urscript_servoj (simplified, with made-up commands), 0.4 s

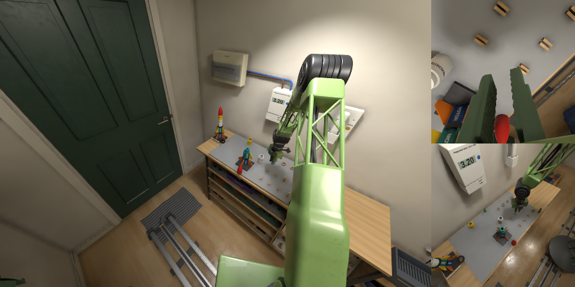R joints 5 48 109 0 23 66, 821 -61 155, 0 0 -100, -95 -33 0, 18. Torso joints 819. Base. Camera 24 210 931, 76 14 -63, 18 -98 0
servoj([0.0805, 0.8419, 1.9087, 0.0032, 0.3930, 1.1545])
rq_move(211)
set_torso([0.819])
set_base([0.000, 0.000, 0.0000])

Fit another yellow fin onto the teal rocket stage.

servoj([0.1855, 0.8592, 1.9643, 0.0108, 0.3195, 0.5873])
